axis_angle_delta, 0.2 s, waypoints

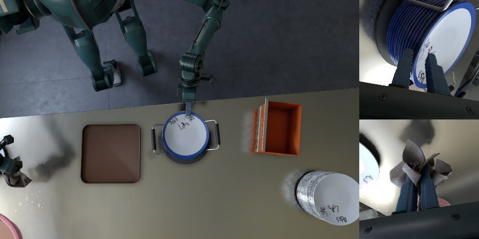R 573 -434 946, 20 -14 -97, 52 86 -2, 7. L 552 266 926, 64 -22 -74, 70 -25 67, 20. Base. Camera 716 199 2000, -13 2 -99, 29 96 -2

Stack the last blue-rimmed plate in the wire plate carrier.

right position: 0.0 0.0 0.0; gripper: 0.6
left position: -1.5 0.4 -0.1; rotation: 0.29 0.96 0.00 5.0; gripper: 2.4
base: 0.0 0.0 0.0
